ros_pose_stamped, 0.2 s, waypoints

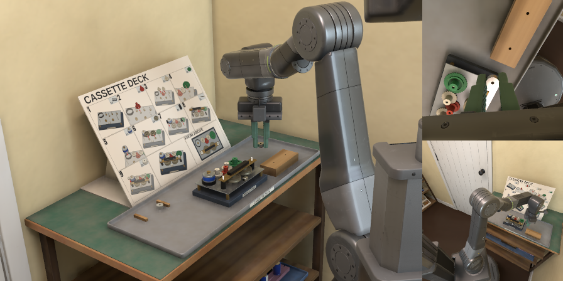R 525 134 898, 0 -1 -100, -22 -98 1, 16. Base. Camera -882 353 1531, 91 -6 -40, -8 -100 -4
pose: {position: {x: 0.5250, y: 0.1337, z: 0.8982}, orientation: {x: 0.994, y: -0.111, z: 0.001, w: 0.005}}
gripper: {position: 0.0156}
base: {forward: 0.0000, left: 0.0000, turn_left: 0.000}

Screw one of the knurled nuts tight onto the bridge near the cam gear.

pose: {position: {x: 0.4929, y: 0.1617, z: 0.8971}, orientation: {x: 1.000, y: -0.021, z: -0.002, w: 0.003}}
gripper: {position: 0.0082}
base: {forward: 0.0003, left: -0.0001, turn_left: 0.000}
